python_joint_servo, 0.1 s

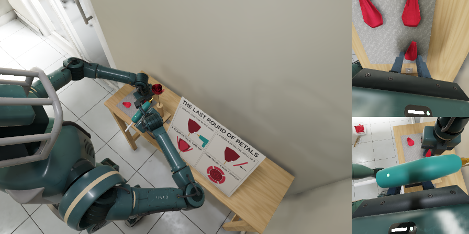R joints 48 39 -64 120 -115 64 -23, 391 -11 155, 16 60 -78, 98 -1 19, 44. L joints 70 21 -93 73 -107 76 131, 512 98 27, 1 1 -100, 97 -24 1, 33. Torso joints 446. Base. Camera 141 -444 1062, 35 31 -89, 65 -76 -1
right.servo_j([0.845, 0.677, -1.114, 2.100, -2.014, 1.124, -0.397])
right.gripper.move(0.044)
left.servo_j([1.216, 0.362, -1.618, 1.277, -1.863, 1.319, 2.293])
left.gripper.move(0.033)
torso.move(0.446)
base.move(0.000, 0.000, 0.000)

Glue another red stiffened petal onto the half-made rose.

right.servo_j([0.859, 0.672, -1.107, 2.084, -1.996, 1.130, -0.410])
right.gripper.move(0.043)
left.servo_j([1.267, 0.447, -1.633, 1.471, -1.939, 1.321, 2.321])
left.gripper.move(0.032)
